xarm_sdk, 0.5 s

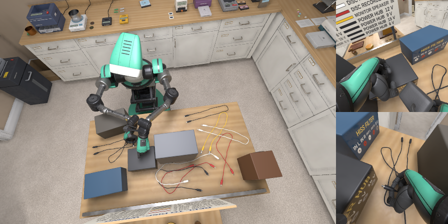R 658 -32 29, 39 28 -88, 2 -96 -30, 0, tips 18 35 106, 19 56 107, 7 45 63, -10 43 56, -22 42 51. L 739 24 138, 0 -34 -94, -100 -2 0, 14, tips 17 -27 106, 17 -68 107, 6 -43 75, -10 -40 66, -22 -39 60. Base. Camera 953 245 1110, -43 0 -90, 10 99 -5
right.set_servo_cartesian([657.6, -32.0, 29.0, -161.4, -22.3, -6.1])
right.set_gripper_position(1)
right.move_thumb(17.8, 35.2, 105.8)
right.move_index(18.8, 55.7, 107.3)
right.move_middle(6.5, 44.7, 62.6)
right.move_ring(-10.1, 43.1, 55.7)
right.move_little(-22.0, 42.0, 50.5)
left.set_servo_cartesian([739.5, 24.1, 138.1, 179.7, -20.1, -88.5])
left.set_gripper_position(123)
left.move_thumb(17.3, -26.8, 106.1)
left.move_index(17.5, -67.9, 107.4)
left.move_middle(6.1, -43.4, 74.8)
left.move_ring(-10.1, -40.2, 66.4)
left.move_little(-21.5, -38.9, 60.0)
base.move(0.0, 0.0, 0.0)

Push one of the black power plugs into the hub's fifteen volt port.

right.set_servo_cartesian([657.9, -31.8, 28.5, -161.4, -22.3, -6.1])
right.set_gripper_position(5)
right.move_thumb(20.4, 57.2, 92.0)
right.move_index(23.8, 33.7, 89.1)
right.move_middle(6.5, 44.8, 62.5)
right.move_ring(-10.2, 43.4, 55.6)
right.move_little(-21.6, 42.0, 50.4)
left.set_servo_cartesian([742.1, 23.4, 115.5, 179.7, -20.2, -88.5])
left.set_gripper_position(124)
left.move_thumb(17.8, -26.4, 106.1)
left.move_index(17.5, -67.6, 107.1)
left.move_middle(6.0, -42.8, 74.4)
left.move_ring(-10.1, -39.7, 65.6)
left.move_little(-21.3, -38.9, 60.1)
base.move(-0.1, 0.0, 0.0)
